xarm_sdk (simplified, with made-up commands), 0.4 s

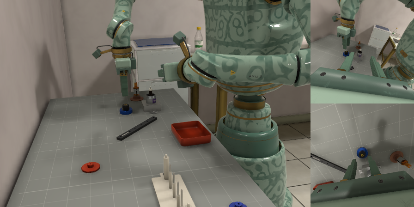R 518 -23 82, 0 1 -100, -20 -98 -1, 33. L 425 165 179, -1 -97 -26, -100 1 0, 48. Base. Camera 778 968 399, -33 -88 -34, -93 36 -3
right.set_servo_cartesian([517.9, -22.6, 81.6, -179.7, 0.1, -11.7])
right.set_gripper_position(258)
left.set_servo_cartesian([425.1, 164.8, 179.5, 179.0, -75.2, -89.6])
left.set_gripper_position(371)
base.move(0.0, 0.0, 0.0)

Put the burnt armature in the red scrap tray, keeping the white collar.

right.set_servo_cartesian([470.6, -20.7, 124.8, -180.3, 0.5, -11.7])
right.set_gripper_position(212)
left.set_servo_cartesian([424.8, 134.5, 162.5, 178.9, -75.2, -89.5])
base.move(0.0, 0.1, 0.0)
